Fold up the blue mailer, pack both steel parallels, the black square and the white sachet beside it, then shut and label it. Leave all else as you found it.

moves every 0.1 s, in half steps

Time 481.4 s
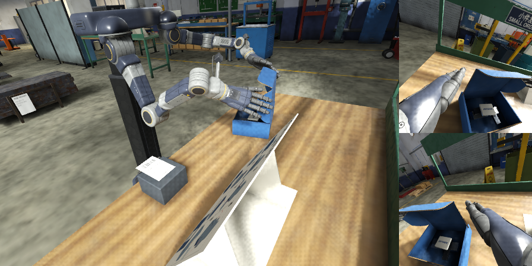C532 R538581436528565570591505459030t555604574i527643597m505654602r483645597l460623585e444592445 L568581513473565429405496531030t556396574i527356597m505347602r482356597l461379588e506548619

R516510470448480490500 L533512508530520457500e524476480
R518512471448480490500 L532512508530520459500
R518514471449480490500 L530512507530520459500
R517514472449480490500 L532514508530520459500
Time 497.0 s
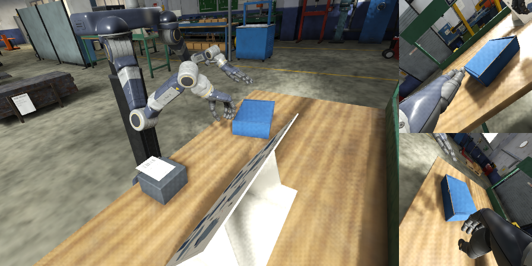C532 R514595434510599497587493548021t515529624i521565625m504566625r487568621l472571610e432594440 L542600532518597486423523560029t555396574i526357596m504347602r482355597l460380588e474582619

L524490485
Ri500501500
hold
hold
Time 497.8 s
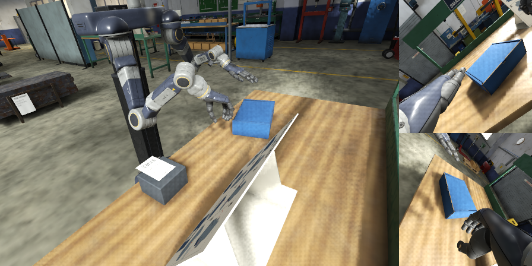C532 R512595432510599496590493543026t515527624i521567625m504568626r487568621l472571610e431594443 L547599527520597484426526563029t555396574i526357596m504347602r482355597l460379588e481584618

B513537447
Ll500498497 B516543438
B518546432
B519548429
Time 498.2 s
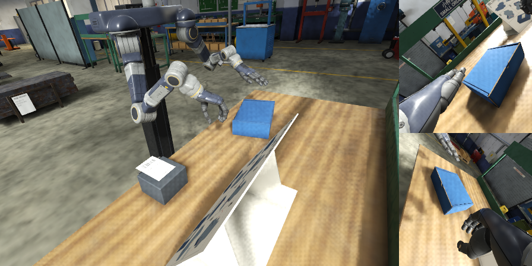C532 R506595431509599494597493525026t515527624i521567625m504568626r487568621l472571610e429594455 L559600516516597480440526576029t555396574i526357596m504347602r482355597l461379588e510584618

B518547430
B517545433
B516540440
B513534449
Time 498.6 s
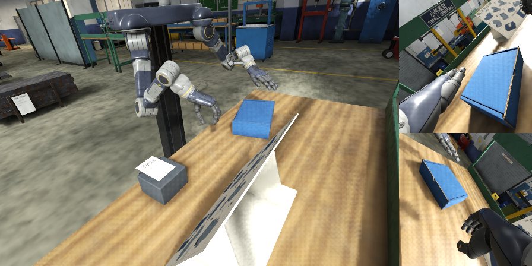C532 R500595429507599492600493505026t515527624i521567625m504568626r487568621l472571610e428594468 L569600503512597477456525586029t555396574i526357596m504347602r482355597l461379588e541584611

B509526461
B506517475
B503508489
hold
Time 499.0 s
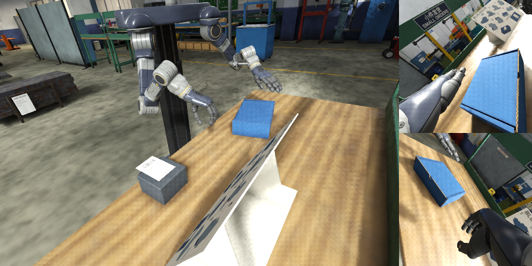C532 R498595428507599492600493499026t515527624i521567625m504568626r487568621l472571610e429594474 L571600497510597477462525589029t555396574i526357596m504347602r482355597l461379588e553584606

hold
hold
hold
hold
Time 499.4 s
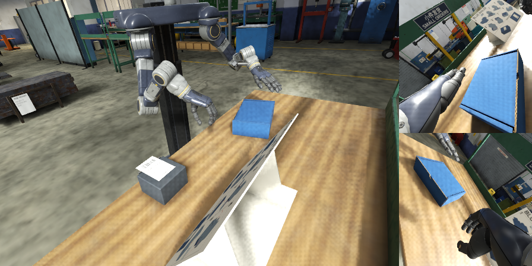C532 R497595428507599492600493499026t515527624i521567625m504568626r487568621l472571610e429594474 L570600497510597477461525589029t555396574i526357596m504347602r482355597l461379588e553584607

hold
R500498500501502498500
R506498496501506494500
R515498496502510490500
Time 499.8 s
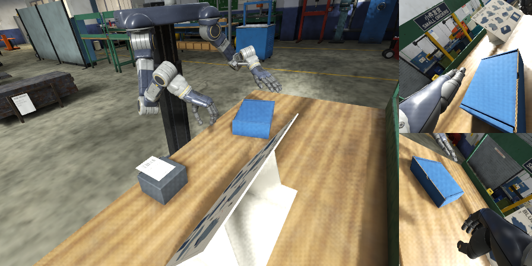C532 R499595428510599493599490496026t515527624i521567625m504568626r487568621l472571610e429594474 L571600497510597477462525589029t555396574i526357596m504347602r482355597l461379588e553584607

R521496492502514486500
R525494487504518482500e516510518
R529496485505522478500e520512524
R531496481504526476500e518512528
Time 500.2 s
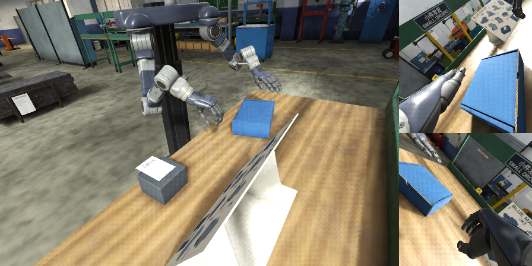C532 R506594425523597494595477480026t515527624i521567625m504568626r487568621l472571610e432596478 L571600497510597477461525589029t555396574i526357596m504347602r482355597l461379588e553584607

R529496476505528474500e516514532
R528498473507532470500e515514535
R523500469510538467500e514516542 Ll500501501
R514504465510540467500e513516545 Ll499498497
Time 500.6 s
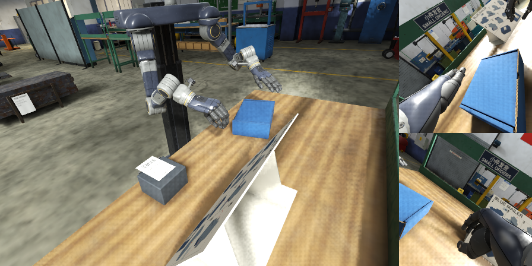C532 R512594418542590492579459455026t515527624i521567625m504568626r487568621l472571610e435599486 L571600497510597477461525589029t555396574i526357596m504347602r482355597l461380589e553584607

R504508462510542467500e508514550
R492514459509546465500e505514553
R480522458508548467500e500514555
R464528458508550468500e495512555
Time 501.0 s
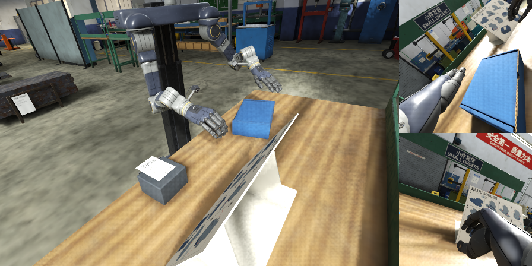C532 R511598408559578481546448429026t515527624i521567625m504568626r487568621l472570610e436603497 L571600498510597477461525589029t555396574i526357596m504347602r482355597l460379588e553584607

R449530457505550469500e490508557
R432532461501550470500e483508556 Ll500498497
R414530466495550472500e477506556
R400528473491548476500e472504553
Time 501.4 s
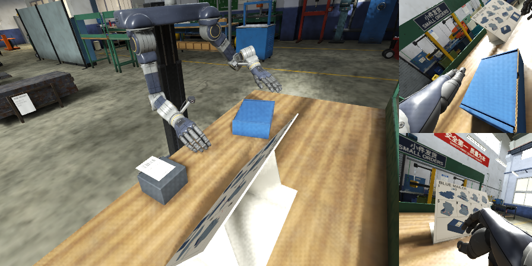C532 R495604398563564457504442419026t515527624i521567625m504568626r487568621l472570610e432604510 L571600498510597477461525589029t555396574i526357596m504347602r482355597l461380588e553584607

R389520479485546480500 L497498501
R380508483478542481500
R376494492472538483500
R373478500467532485500e451492531
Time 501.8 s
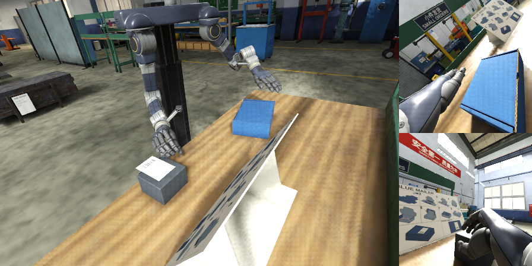C532 R468604394553546429472430434026t515527624i521567625m504568626r487568621l472570610e424604520 L570600497510597477462525589029t555396574i526357596m504347602r482355597l461380588e553584607

R379460507459524488500e444490521
R388444515454518490500e445488515
R395430523450512493500e445488510
R409416531447504496500e446486504
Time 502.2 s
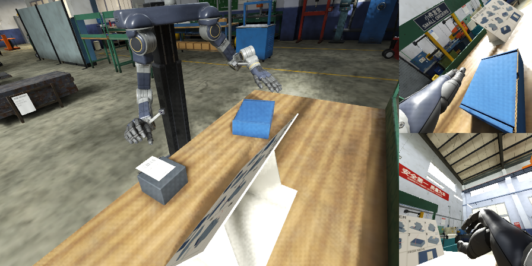C532 R444589397546514413461415465026t515527624i521567625m504568626r487568621l472570610e411601524 L570600497510597477462526589029t555396574i526357596m504347602r482355597l461380588e553584607

R425410539446498498500e446484498
R443416544448488503500
R466452537462478516500
R489504515485470528500e433474474
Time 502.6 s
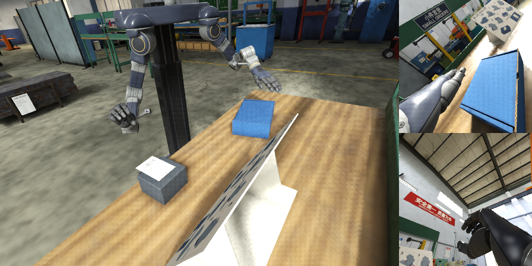C532 R434575405557491418471405490026t515527624i521567625m504568626r487568621l472570610e397597522 L570600498510597477462526589029t555396574i526357596m504347602r482355597l461379588e553584607

R501540494502470538500e435470464
R500548485509472539500e441468460
R495540482510474537500e448468459
R492530479509478535500e455468458
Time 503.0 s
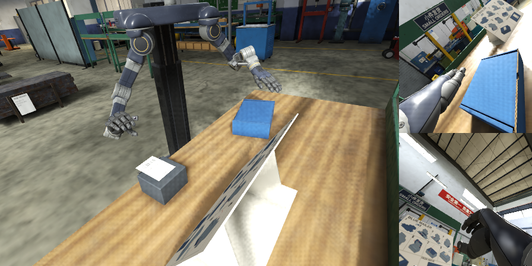C532 R434586402573515433503402481026t515527624i521567625m504568626r487568621l472570610e384590513 L570600497510597477462525589029t555396574i526357596m504347602r482355597l461379588e553584606

R492522479507482529500e463470459
R491516481506486525500e471474463
R493510481505488522500e476476465
R495506482504490520500e483478470
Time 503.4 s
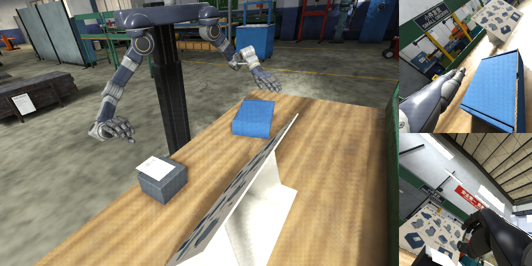C532 R433590397575531442523405479026t515527624i521567625m504568626r487568621l472570610e377584504 L570600497510597477462525589029t555396574i526357596m504347602r482355597l461379588e553584606

R495502487504492515500e487484475
R495500491502494510500e490488482
R496498494e494492489
R499498497501500503500e498496495
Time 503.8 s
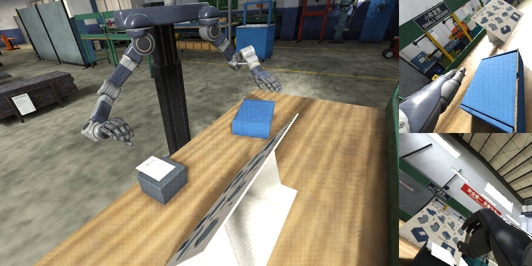C532 R432590395575537445530407478026t515527624i521567625m504568626r487568621l472570610e375581500 L570600497510597477462525589029t555396574i526357596m504347602r482355597l461379588e553584607

hold
hold
Ll500501501
Ll499498497
R501516503
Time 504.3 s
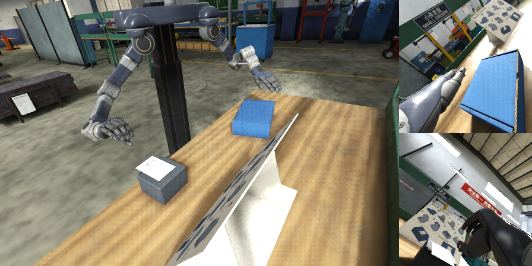C532 R432591395575538445530407478026t515527624i521567625m504568626r487568621l472570610e375581500 L570600497510597477462525589029t555396574i526357596m504347602r482355597l461380589e553584607

R504546500
R508568497
R512570492498500499500 Ll500498497
R523558484
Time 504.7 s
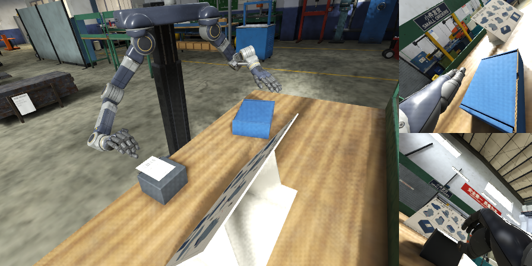C532 R434605394575537445530407478026t515527624i521567625m504568626r487568621l472570610e380584496 L570600497510597477462525589029t555396574i526357596m504347602r482355597l460380588e553584607

R538538473
R544518471
R535504476
R520500485
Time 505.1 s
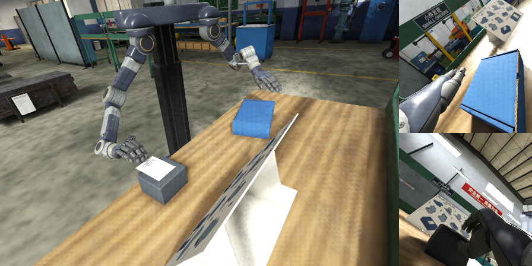C532 R443609388575537445530407478026t515527624i521567625m504568626r487568621l472570610e385586488 L570600497510597477462525589029t555396574i526357596m504347602r482355597l461380589e553584607

R507498494
hold
hold
Rt500505500i500496500m500495500r500496500l501495500
Ri500495500r500495500
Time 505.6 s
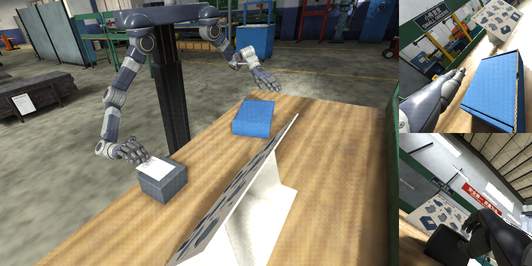C532 R443609387575537445530407478024t515528625i521566625m504566626r487567621l472569610e386586487 L570600497510597477462525589029t555396574i526357596m504347602r482355597l461380589e553584607

Rt500505500i500495500m500494500r500495500l500494500
Rt500505500i500495500m500494500r500495500l500494500
Rt500504500i500495500m500494500r500495500l500494500
Rt500505500i500495500m500494500r500495500l500494500
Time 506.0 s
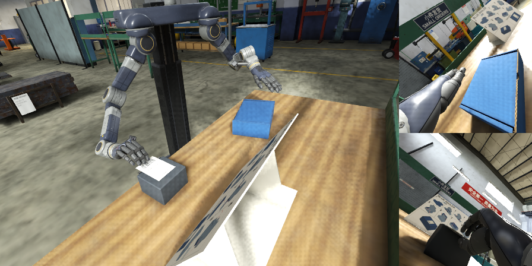C532 R443609387575537445530407478010t515534625i521560625m504558626r487560622l472561610e386586487 L570600497510597477462525589029t555396574i526357596m504347602r482355597l461380588e553584607

Rt500505500i500495500m500494500r500495500l500494499
Rt500505500i500495500m500494500r500495500l500494499
Rt500505500i500494500r500495500l500496500
Rt500502500i500498500m500498499r500493500l500495500
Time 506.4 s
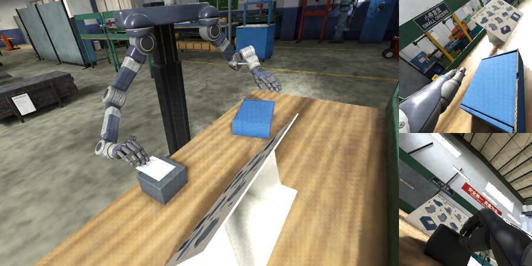C532 R443609387575537445530407478000t515538625i521554626m504553627r487554622l472554609e386586487 L570600497510597477462525589029t555396574i526357596m504347602r482355597l461379588e553584607

Rt500506498i499498499m500497498r500494500
Rt501511495i499496497m500496497
Rt501513495r501497499
Ri500496498m501496498r501497498
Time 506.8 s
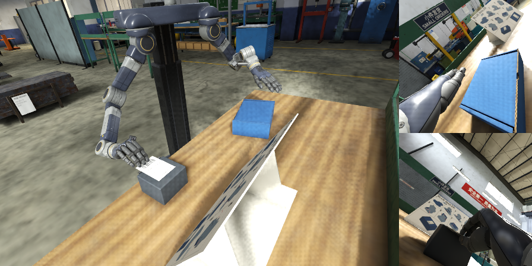C532 R443609387575537445530407479000t515539624i521553625m503553625r487550623l472550609e386586487 L570600497510597477462525589029t555396574i526357596m504347602r482355597l461379588e553584607

Ri500496499m501495498l500499500
hold
hold
hold
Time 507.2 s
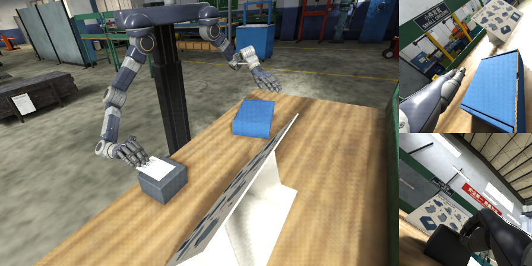C532 R443609387575537445530407479000t515540624i521552625m504553626r487551622l472549609e386586487 L570600497510597477461525589029t555396574i526357596m504347602r482355597l461379588e553584607

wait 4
Ll500501500
hold
R499498502 Ll499497496
R501490503
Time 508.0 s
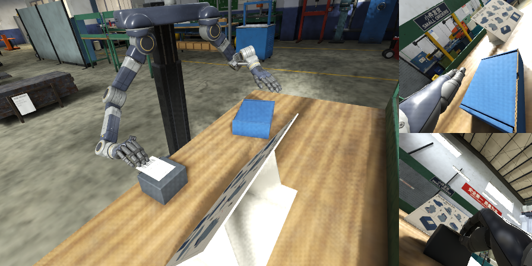C532 R443609387575537445530407479000t515540624i521552625m504553626r487551622l472549609e386586487 L570600497510597477462525589029t555396574i526357596m504347602r482355597l461381590e553584607

R498478504502498501500 Ll499496495
R495460506e487496514
R492442507500500500500e482494520
R492416507
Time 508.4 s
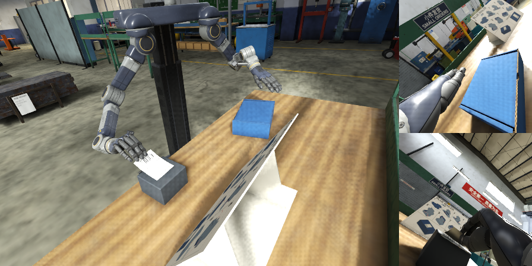C532 R442601388575538446531407478000t515541624i521553625m504552625r488548621l472549609e383585490 L570600497510597477462525589029t555396574i526357596m504347602r482355597l460380588e553584607

R498404505
R501436503
R502478501
R500496500
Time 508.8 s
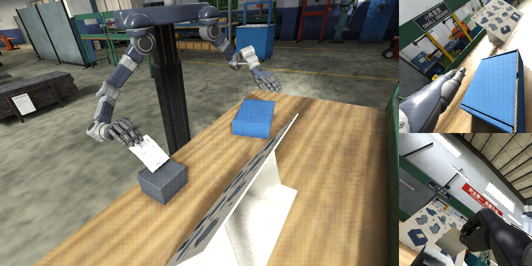C532 R442588388575538446531408478000t515541624i521553625m504552625r488548621l472549609e377581492 L570600498510597477462526589029t555396574i526357596m504347602r482355597l460380588e553584607

hold
R503496508
R529484533
R559472559
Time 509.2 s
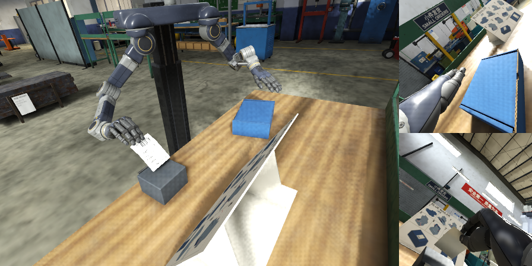C532 R445586391575538446531407478000t515541624i521553625m504552625r488548621l472549609e377581494 L570600497510597477462525589029t555396574i526357596m504347602r482355597l460380588e553584607

R573472572
R576476574
R576482574
R575488573i500494498m500497499
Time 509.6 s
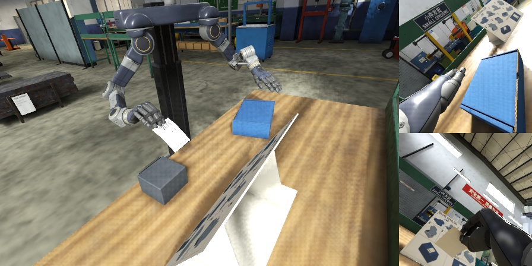C532 R462581407575538446531407478000t515541624i521553625m504552625r488548621l472549609e379585506 L570600497510597477461525589029t555396574i526357596m504347602r482355597l460379588e553584607

R575490573e526524545
R576490574
R576490574
R576490574
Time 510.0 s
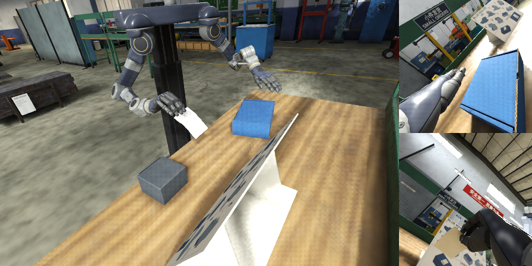C532 R478579423575538445530407478000t516541624i521553625m504552626r488548621l472549609e385590515 L570600497510597477462525589029t555396574i526357596m504347602r482355597l460379588e553584606

R575490573
R570490569
R542494543
R513498515
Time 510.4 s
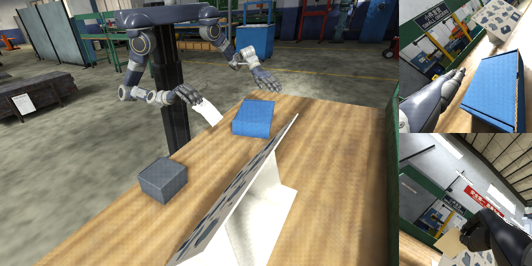C532 R493577436575538445531407478000t516541624i521553625m504552626r488548621l472549609e391594521 L571600498510597477461525589029t555396574i526357596m504347602r482355597l460379588e553584606

R499500502
hold
hold
Ll500501501
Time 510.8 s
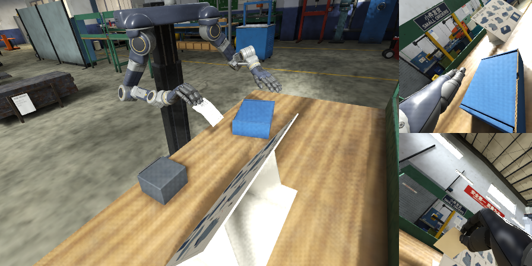C532 R493578436575538446531407478000t516541624i521553625m504552626r488548621l472549609e391593521 L570600497510597477462525589029t555396574i526357596m504347602r482355597l460379588e553584607

Ll500498497 B499502499
B497510495
B493521490
B489531484
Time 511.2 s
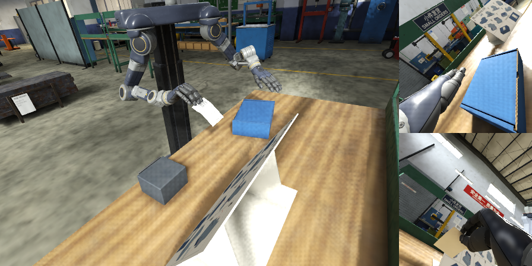C532 R492578438574538445530407477000t516541624i521553625m504552626r488548621l472549609e392593526 L571600499510597477463525589029t555396574i526357596m504347602r482355597l461380588e556584609

B487540480
B485548476
B482555473
B481559471
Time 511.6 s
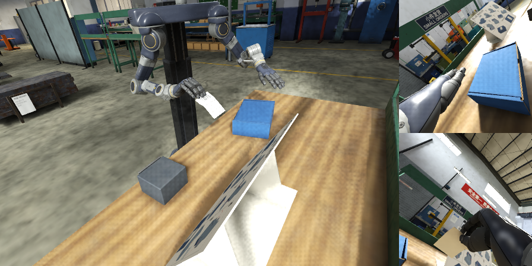C532 R496578455570538440529407475000t516541624i521553625m504552626r488548621l472549609e402593548 L579600509508597476469525592029t555396574i526357596m504347602r482355597l461379588e572584620

B481561470
B481561470
B481559471
B482556472
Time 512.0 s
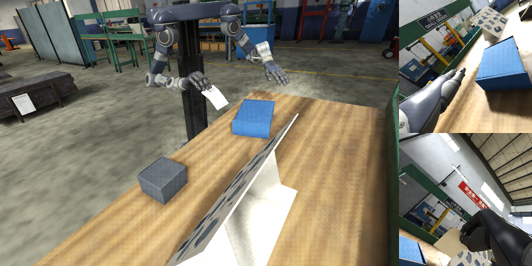C532 R503578475564538433526407473000t516541624i521553625m504552626r488548621l472549609e418593576 L591600522506597475478526594029t555396574i526357596m504347602r482355597l461379588e593584632

B484550475
B486543479
B489534483
B492525487
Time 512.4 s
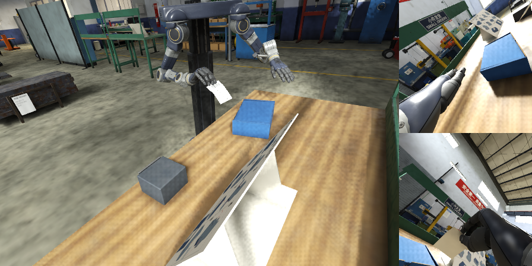C532 R509577489559538429525407471000t516541624i521553625m504552626r488548621l472549609e430593596 L600600530504597475484526595029t555396574i526357596m504347602r482355597l461379588e609584639

B495514493
hold
hold
Rt500509497 Ll500501501
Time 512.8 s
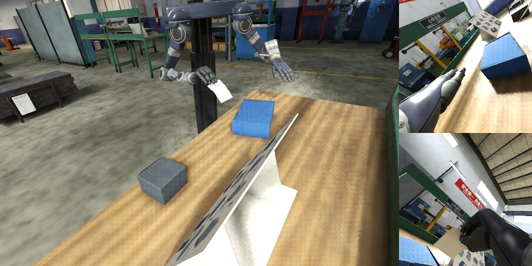C532 R510578491559538428524407471000t516541624i521553625m504552626r488548621l472549609e433593600 L601600531504597475486526596029t555396574i526357596m504347602r482355597l461379588e612584640

Ll499498497
hold
hold
hold
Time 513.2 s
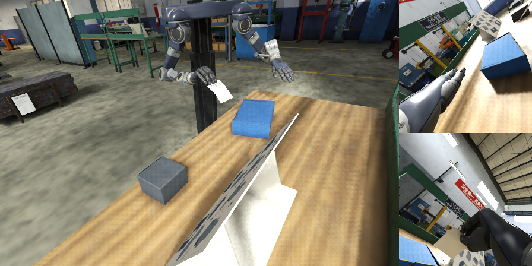C532 R510578492559538428524407471000t516541624i521553625m504552626r488548621l472549609e433593600 L601600531504597475485526596029t555396574i526357596m504347602r482355597l460380588e612584641

hold
Ll500498497
Re509504504
Re520508509
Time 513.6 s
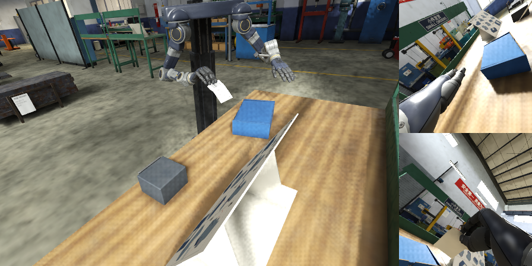C532 R510578491559538428524407471000t516541624i521553625m504552626r488548621l472549609e434594600 L601600531504597475486525596029t555396574i526357596m504347602r482355597l461380588e612584641

Re526510512
Re530510511
Re532510512
Re532508512
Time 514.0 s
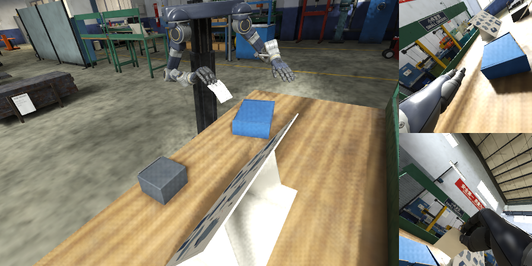C532 R510578491559538428524407471000t516541624i521553625m504552626r488548621l472549609e440596603 L601600531504597475486525596029t555396574i526357596m504347602r482355597l461380588e612584641

Re534508511
Re527508508
hold
hold
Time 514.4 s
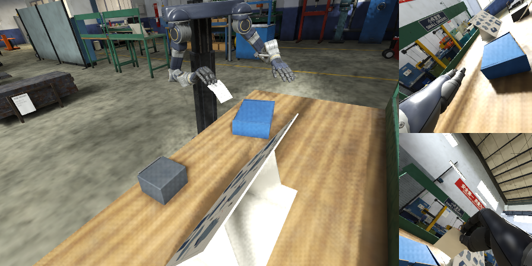C532 R510578491559538428524407471000t516541624i521553625m504552626r488548621l472549609e445597605 L601600531504597475485525596029t555396574i526357596m504347602r482355597l461380588e612584641

hold
R532504484498486504500 L484500493500506500500
R567508462498472505500 L469504482502512501500
R582512454499468506500 L465506475503514499500
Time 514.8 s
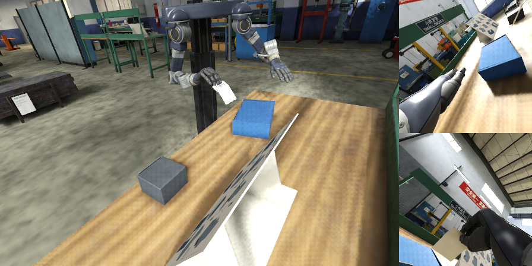C532 R517578488565538434529408475000t516541624i521553625m504552626r488548621l472549609e449601596 L598600529503597475490525596029t555396574i526357596m504347602r482355597l461380588e613584638

R580514455501470507500 L465504475503514499500
R578516458500470509500e655508425 L466504478502514501500
R577518460499468508500 L465502480500514500500
R572520458499470506500 L465502480500514500500
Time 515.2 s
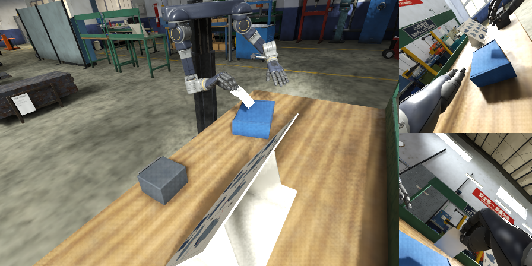C532 R536583478576542451539410483000t516541624i521553625m504552626r488548621l472549609e480603579 L590601523500597477500523597029t555396574i526357596m504347602r482355597l461379588e616583631

R565528459499472506500 L463504479503514499500
R549540465499476506500 L464504477503514499500
R532550477500482504500 L464504477502514501500
R508546493499492502500 L463502479500514500500e512486464
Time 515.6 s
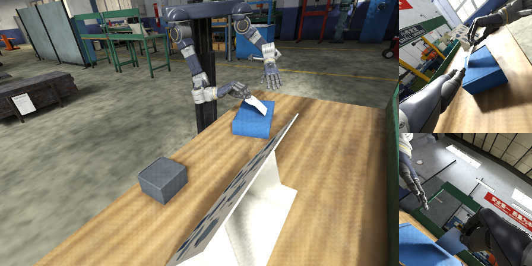C532 R548592471582545466545411491000t516541624i521553625m504552626r488548621l472549609e492598563 L583603518498598479511521597029t555396574i526357596m504347602r482355597l461379588e618581623

R489536504 L463502479500514500500e512486464
R483530508 L463504479502514501500
R486528507 L464504477502514501500
R489526504 L466504478501514498500
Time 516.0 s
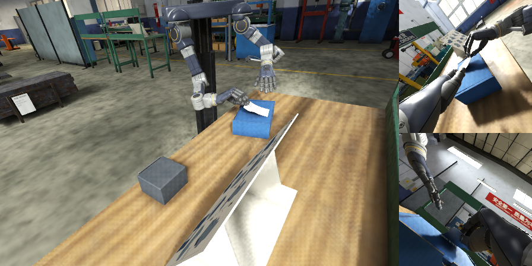C532 R546599472583545466545411492000t516541624i521553625m504552626r488548621l472549609e491598564 L575604513496598481522520596029t555396574i526357596m504347602r482355597l461379588e620578614

R492522503 L467504481501514498500
R494512504 L479500488
L493498497499502502500l500501501
Ll499498497
